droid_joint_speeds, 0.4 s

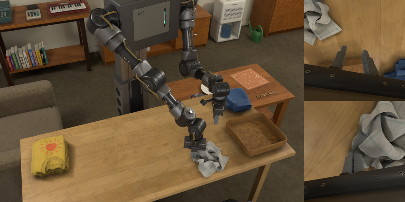R joints 47 -18 -19 11 -4 -60 -108, 577 -26 793, 0 0 -100, 68 73 0, 2. L joints 17 -7 -2 88 -22 -106 -102, 510 169 902, 1 0 -100, -80 60 -1, 38. Torso joints 922. Base. Camera 1330 -777 2037, -64 42 -64, 54 84 0

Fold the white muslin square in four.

[-0.46, 0.29, -0.21, 1.21, -0.60, -0.67, 0.66, 1.00, -0.01, 0.00, 0.01, 0.01, 0.00, 0.00, -0.01, 0.65, 0.002, 0.000, 0.000, 0.000]
